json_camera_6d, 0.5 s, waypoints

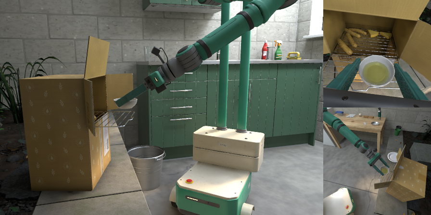R -136 -25 900, -84 51 20, 12 -18 98, 84. Camera 907, -1 -98 -18
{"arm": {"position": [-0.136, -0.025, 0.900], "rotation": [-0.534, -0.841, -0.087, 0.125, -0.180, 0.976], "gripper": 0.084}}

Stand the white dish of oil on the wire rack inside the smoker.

{"arm": {"position": [-0.158, -0.023, 0.903], "rotation": [-0.534, -0.841, -0.087, 0.125, -0.180, 0.976], "gripper": 0.071}}
